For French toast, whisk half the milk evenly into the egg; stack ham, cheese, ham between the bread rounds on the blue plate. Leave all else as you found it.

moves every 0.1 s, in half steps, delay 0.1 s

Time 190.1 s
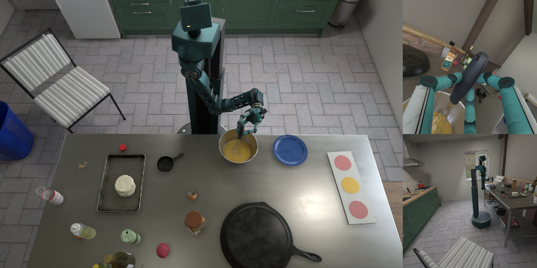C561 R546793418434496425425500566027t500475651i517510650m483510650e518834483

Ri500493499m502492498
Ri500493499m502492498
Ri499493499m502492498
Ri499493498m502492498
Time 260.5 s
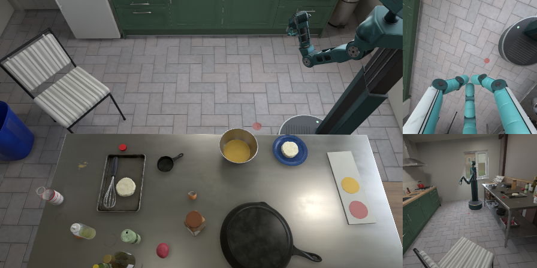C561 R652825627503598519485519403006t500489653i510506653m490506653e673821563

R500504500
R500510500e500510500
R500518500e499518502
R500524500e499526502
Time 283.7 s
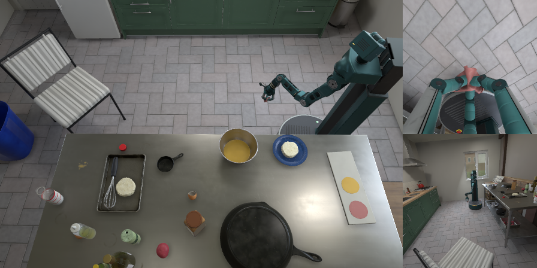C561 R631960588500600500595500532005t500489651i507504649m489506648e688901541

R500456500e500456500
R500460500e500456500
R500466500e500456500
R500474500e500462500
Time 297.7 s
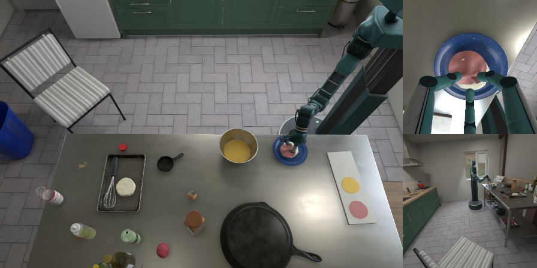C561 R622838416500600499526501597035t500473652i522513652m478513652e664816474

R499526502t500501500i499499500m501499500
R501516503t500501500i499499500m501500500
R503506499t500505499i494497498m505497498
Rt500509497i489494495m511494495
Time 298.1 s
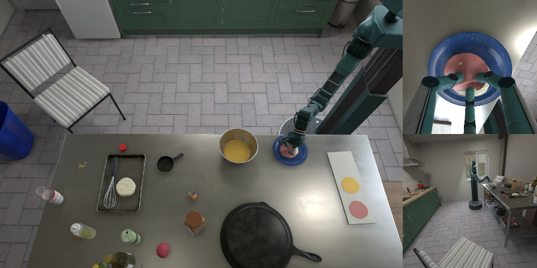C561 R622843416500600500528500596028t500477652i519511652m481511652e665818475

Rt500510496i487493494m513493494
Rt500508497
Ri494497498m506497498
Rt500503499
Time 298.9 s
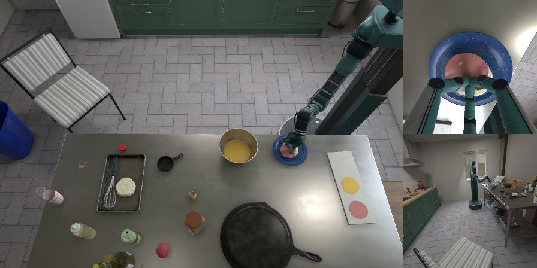C561 R622843416500600500528500596000t500490648i506504648m494504647e665818475

hold
Rt500503499i495497498m505497498
Rt500504498i494496497m506497497
R500498500
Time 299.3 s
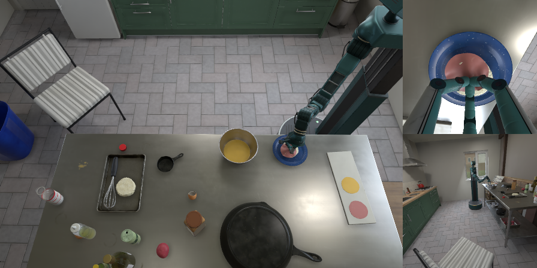C561 R622843416500600500528500596000t500491649i506504648m494504648e665818475

R504498505
R507498507m506496497
R511500509i493496496
R510500506
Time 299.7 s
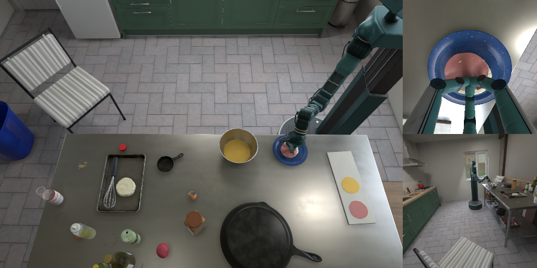C561 R623842417500600500528500596000t500491649i506504649m494504649e666818476

R507502504m507496496
R503500502
R502500501
hold
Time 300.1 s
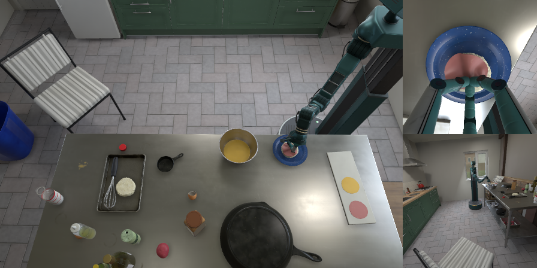C561 R624842418500600500528500596000t500491649i506504649m494504649e667819476

hold
hold
R502500504
R506500506
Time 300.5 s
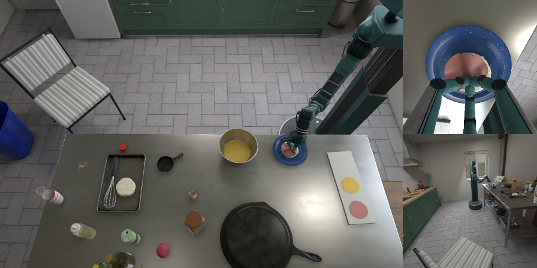C561 R624842418500600500528500596000t500491649i506504649m494504649e667819476

R507500507
R508500505
R505498503t500502500i496498498m504498498
R502496501t500495502i504502502m496502502
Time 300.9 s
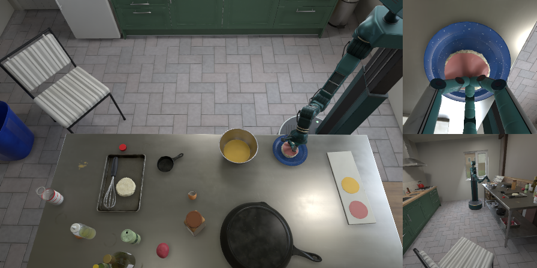C561 R626842419500600500528500596000t500491649i506504649m494504649e667820477

R500494500t500491503i509505503m491505503
R500492500i508505503m492505503
R499480502t500491502i510506502m490506502
R497468501497500501500t500497501i504503501m496502501
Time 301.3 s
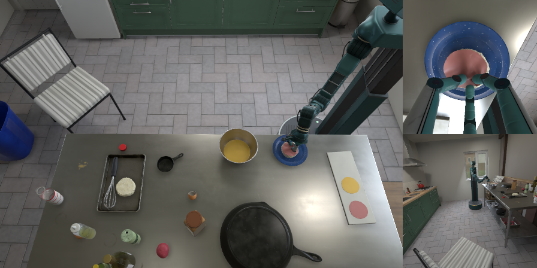C561 R626841419500600500528500596016t500483652i514508652m486508652e667820477

R495456497492500502500t500493500i507504500m493504500
R492452495485500505500t500498500i502501500m498501500
R489452495480500506500t500493500i506504500m493504500
R489458495478500505500t500497500i503502500m497502500
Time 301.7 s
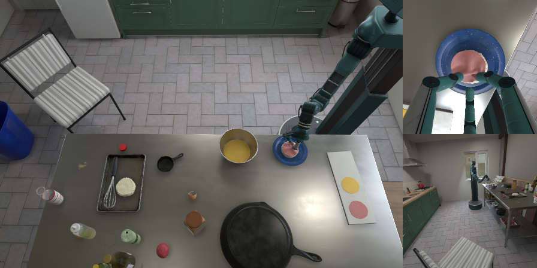C561 R624832418497600493527508596030t500477652i520511652m480511652e665818476

R490468496483500504500t500493500i507504500m493504500
R495480497489500502500t500489500i510506500m491505500
R497490498t500488500i511506500m489506500
hold
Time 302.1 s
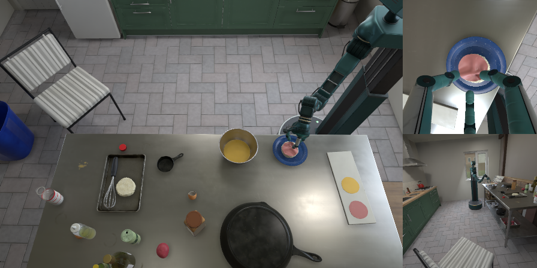C561 R623826417495598482527519594050t500466653i529517652m472516652e664818478

R500500500
hold
hold
hold
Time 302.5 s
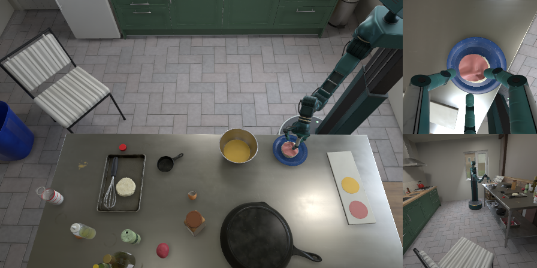C561 R623826417495598482527519594062t500461653i534520652m466520652e664818478

R484504544499506497500
R470506585498510496500
R464506612496514495500
R467502612496512495500
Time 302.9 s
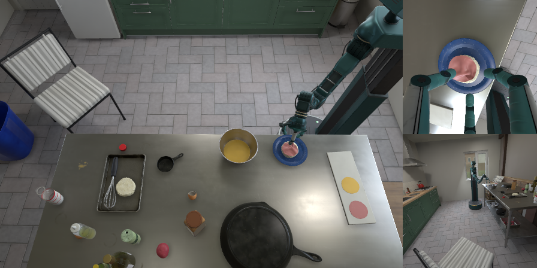C561 R619827428495598481532520593063t500461653i534520652m466520652e663821483

R468502610497512493500
R469502606498512492500
R468504607501514491500
R469504601501512491500
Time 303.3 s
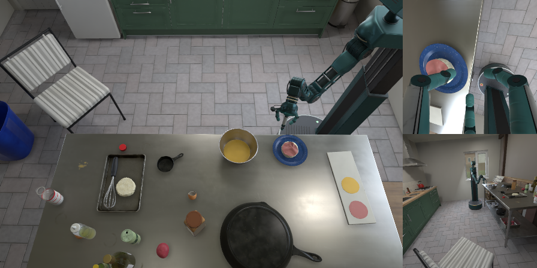C561 R612827450498598478541521589063t500461653i534520652m466520652e660824496

R480502565500508496500
R493500526
hold
R500500496
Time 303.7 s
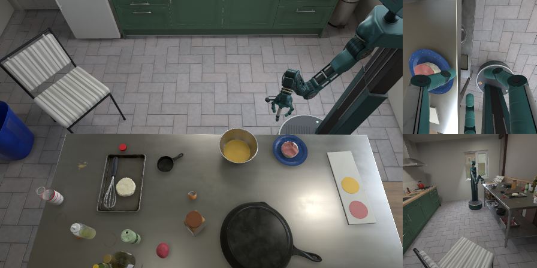C561 R609827462500598478546519587063t500461653i534520652m466520652e658825503

R499500497
hold
B500500501
B501500506
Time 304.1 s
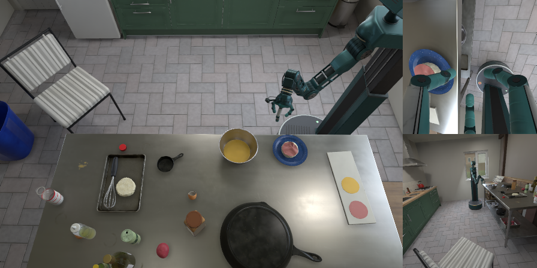C561 R609828462500598479546519587063t500461653i534520652m466520652e657825503

B501500513
B502500522
B503500529
R501500498 B504500537
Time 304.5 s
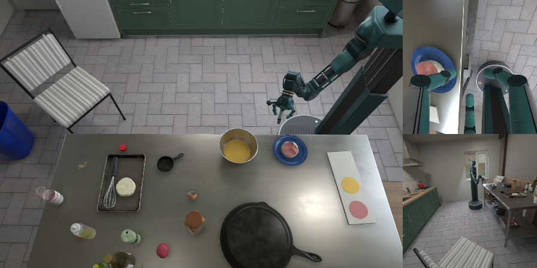C561 R611827457501598479542519589063t500461653i534520652m466520652e658825501

B505500543
B505500550
B506500556
R501500498 B506500562
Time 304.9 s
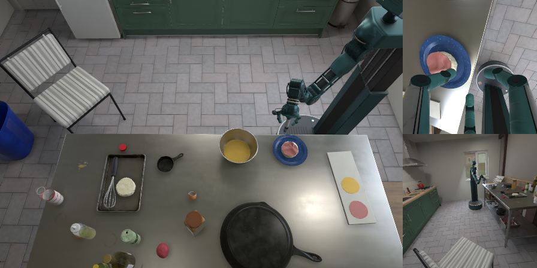C561 R617828443503598479530519593063t500461653i534520652m466520652e658825493

B507500567
B508500571
B508501575
B508501579
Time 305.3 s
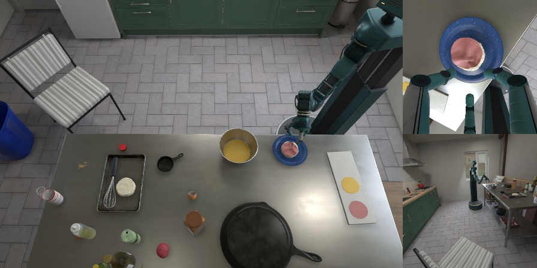C561 R631827423507598480512519597063t500461653i534520652m466520652e661825481

B509501583
B509501585
R501500498 B509501588
B509501589
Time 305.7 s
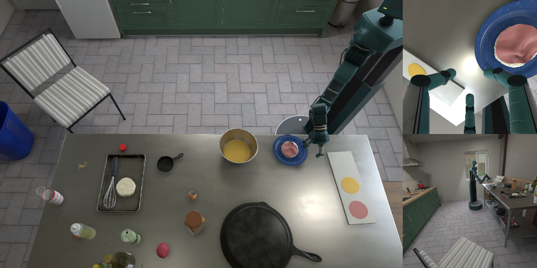C561 R652828404512598482488519597063t500461653i534520652m466520652e667825467

B510501589
B510501589
B509501588
B509501586
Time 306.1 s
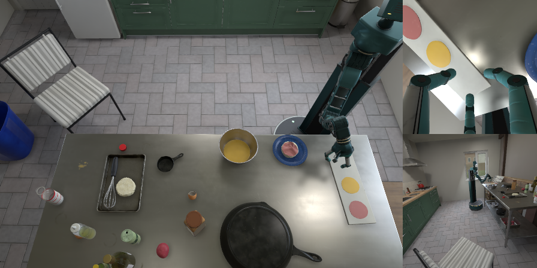C561 R679828389516598486464519591063t500461653i534520652m466520652e677825454

B509501585
B509501582
B508501579
B508501575
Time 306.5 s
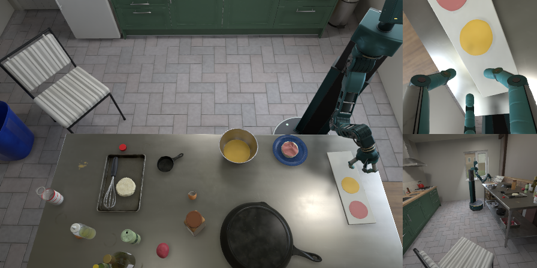C561 R707828382519598490443519580063t500461653i534520652m466520652e690825445

R499500502 B507501571
B507501566
B506501561
B506501554
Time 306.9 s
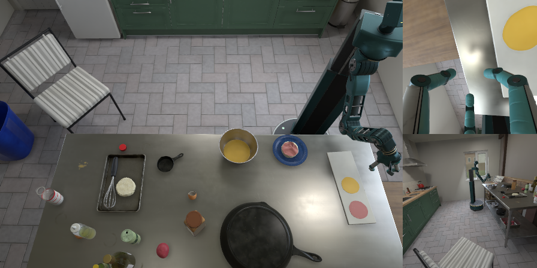C561 R731828381520598494428519567063t500461653i534520652m466520652e702825439

R498500499 B505501548
B504501542
B503501536
B503500528
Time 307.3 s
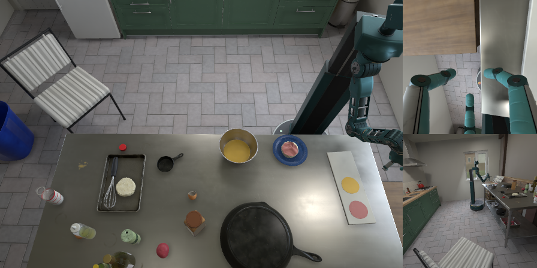C561 R746828383521598497420519557063t500461653i534520652m466520652e711825437

B502500521
B501500513
R497500501 B500500507
hold
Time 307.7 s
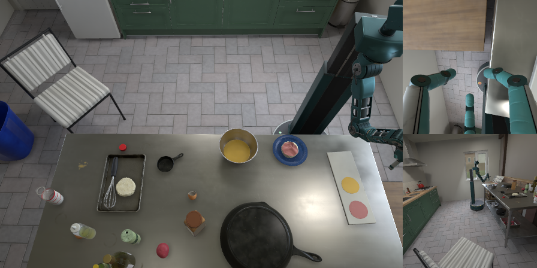C561 R753828385521598498417519552063t500461653i534520652m466520652e715825437

hold
hold
hold
R455506481499508502500
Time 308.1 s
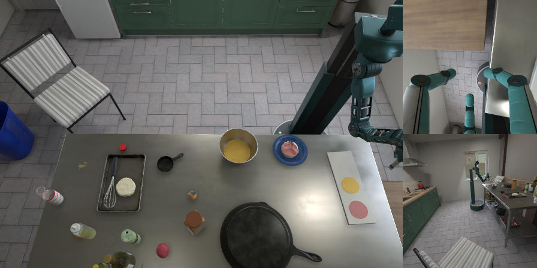C561 R753828385521598498417519552063t500461653i534520652m466520652e715825437

R412512463496516502500
R386514456496522502500
R386514459497520505500
R386512459498520506500
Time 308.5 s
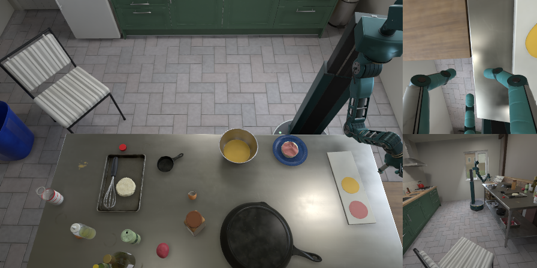C561 R735830378520598494423519561063t500461653i534520652m466520652e708826437

R389510458498518506500
R389510458497518505500
R388510460495518504500
R397510465493518503500
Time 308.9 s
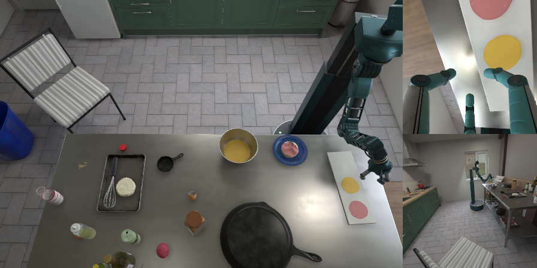C561 R712832370515598490431517570063t500461653i534520652m466520652e698825435

R412508470493516503500
R439506480495512504500
R463504488498508503500
R483502494
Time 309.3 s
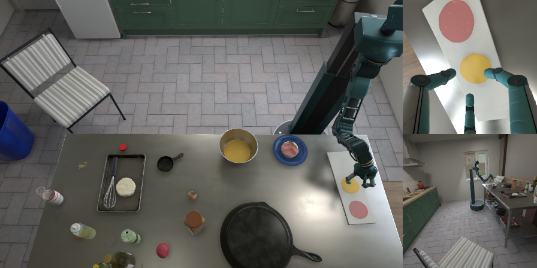C561 R696834364512598486438519576063t500461653i534520652m466520652e690823434

hold
hold
hold
hold
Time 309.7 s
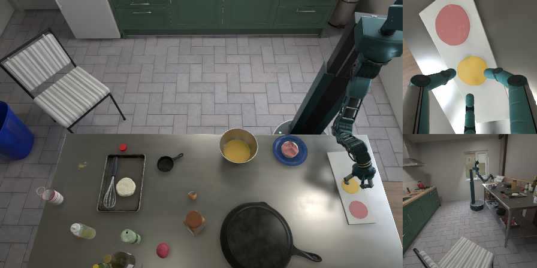C561 R694834364512598485439519577063t500461653i534520652m466520652e690823434

hold
hold
R502500501
hold
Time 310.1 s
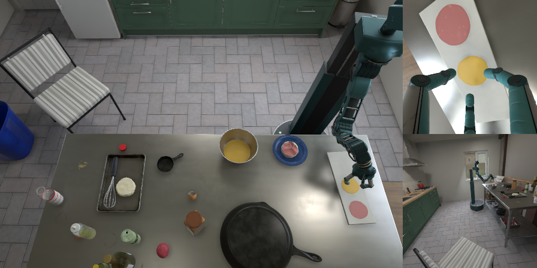C561 R694834364512598485439519577063t500461653i534520652m466520652e690823434

hold
hold
R504526498509500508500
R505550496518500516500
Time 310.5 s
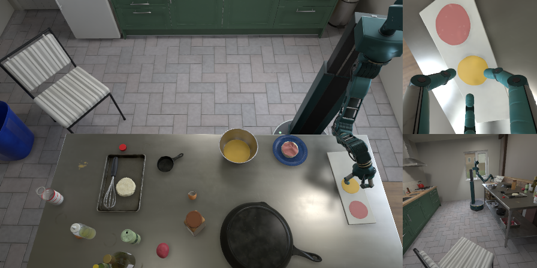C561 R695834364511598486439518577063t500461653i534520652m466520652e690823434

R508562495522500518500
R505554496518500513500
R501542498509500508500
R500528500
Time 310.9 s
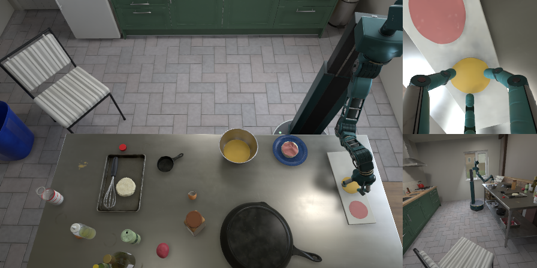C561 R696846363501600500437501578063t500461653i534520652m466520652e694823433

R499516502
Rt500503500i498499500m502499500
Rt500509500i493496501m507496501
Rt500512500i490494501m509495501
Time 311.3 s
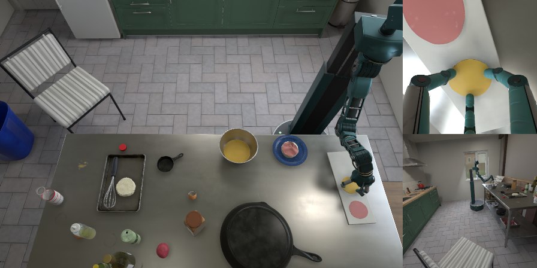C561 R695848363500600499437500578062t500462653i534520652m466520652e694823433

Rt500513500i493496500m503498501
Rt500512500i501501499m498501500
Rt500512500
Rt500503498i492495498m507496498
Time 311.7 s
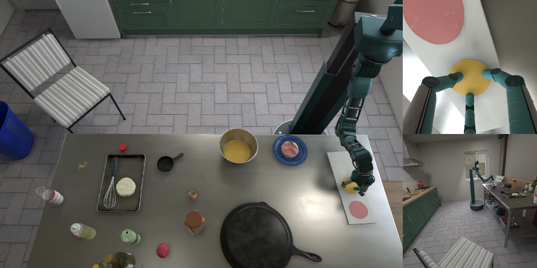C561 R695847363499600499437500578049t500477653i532519653m467519652e694823433

Rt500509494i480489494m518489494
Rt500516491i472484489m528484489
Rt500515492i476486488m527485489
Rt500511495i485491492
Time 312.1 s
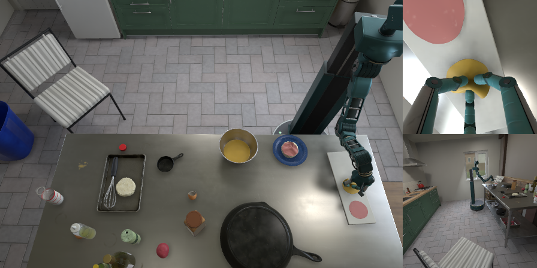C561 R695849363500600500437500578010t500490646i512507646m486508646e694824434

Rt500508497i492495497m510494496
Rt500508497
Rt500509496i491495496m511494495
Rt500510496i490494495m513493494
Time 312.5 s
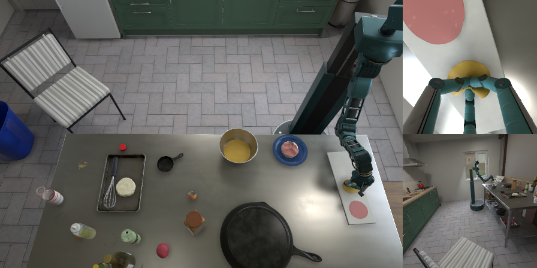C561 R695849363500600499437500578003t500492647i508504645m489507646e694824434

Rt500511495
Rt500511495i489494494m514492493
Rt500512494
Ri488493493m515491492
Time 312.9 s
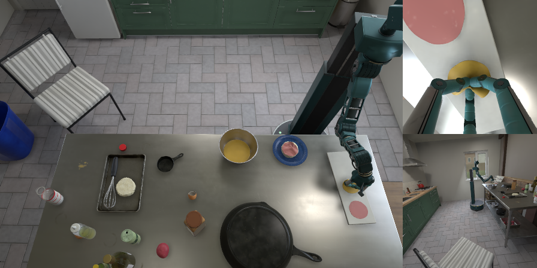C561 R695849363500600499437500578002t500493648i507504646m489507647e694824434

Rt500513493i488493492
R500500500m516491491
R500496500i487493492
R500494500t500514492
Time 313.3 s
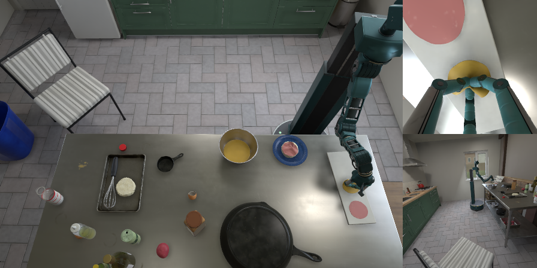C561 R695848363500600499437500578002t500493649i507504647m489507648e694823434

R500492500i487492491m517490490
R500482500
R500470500
R500460500
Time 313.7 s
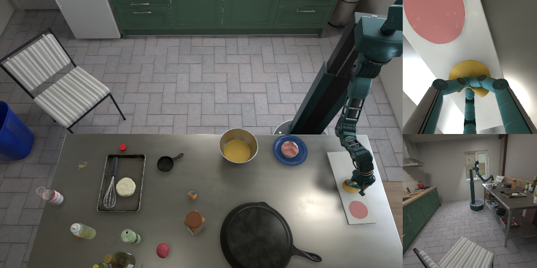C561 R695846363500600499437500578002t500494649i507504647m489507648e694823433

R500456500
R500454500
R500454500
R500466500
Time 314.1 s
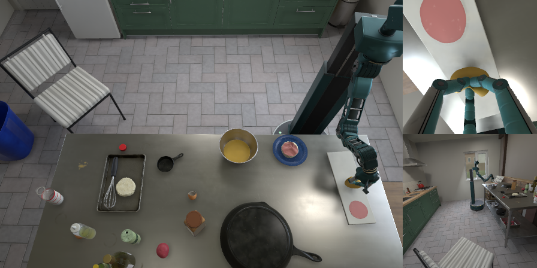C561 R695837363500600499437501578002t500494649i507504647m489507648e693820429

R500478500
R500490500
hold
hold
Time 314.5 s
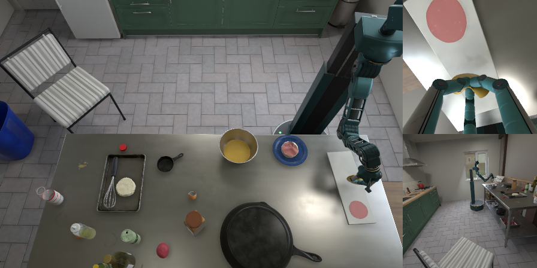C561 R695832363500600499437500578002t500494649i507504647m489507648e693818427

hold
hold
hold
hold
